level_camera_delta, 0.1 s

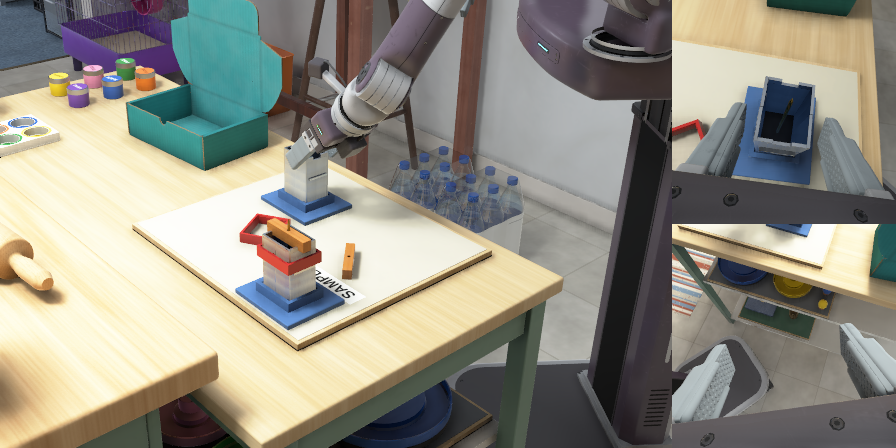R 198 457 1713, -34 73 -59, -92 -13 38, 94. L -28 600 1336, -45 71 54, 77 0 64, 65. Base. Camera 1532, 1 48 88, 100 -1 0

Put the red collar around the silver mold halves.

R500500500 L505483481499491499518 B500500500
